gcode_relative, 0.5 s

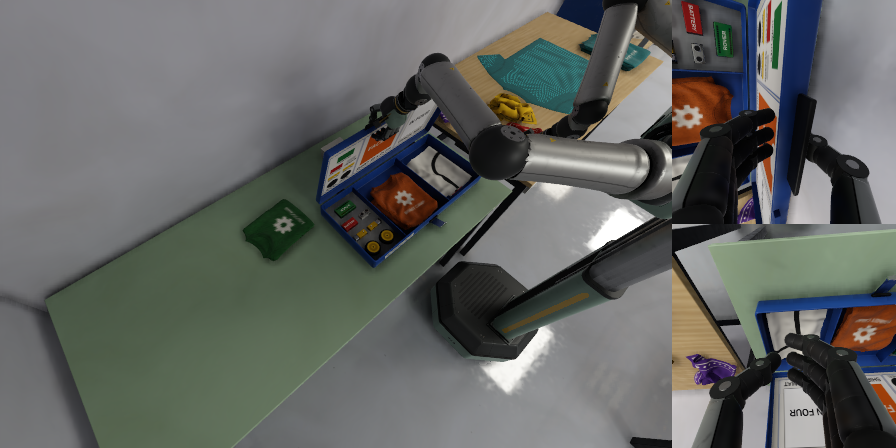R 377 -12 242, 42 0 -91, -2 100 0, 5, tips 0 -12 145, 23 10 146, 0 10 146, -23 10 147. L 707 368 369, 51 1 -86, 86 2 51, 24, tips 0 23 146, 23 -19 147, 0 -19 147, -23 -19 147. Base. Camera 194 1000 1053, 38 -35 -85, -64 -77 3

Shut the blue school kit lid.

T1 G91 G1 X0.0 Y0.0 Z0.0 A0.0 B0.0 C0.0 S5.2
T2 G91 G1 X-18.2 Y-0.6 Z-3.6 A0.0 B-0.3 C0.0 S32.1
T2 M100 (thumb) 0.0 3.2 -0.2
T2 M100 (index) 0.0 -4.6 -0.1
T2 M100 (middle) 0.0 -4.6 -0.1
T2 M100 (ring) 0.0 -4.7 -0.1
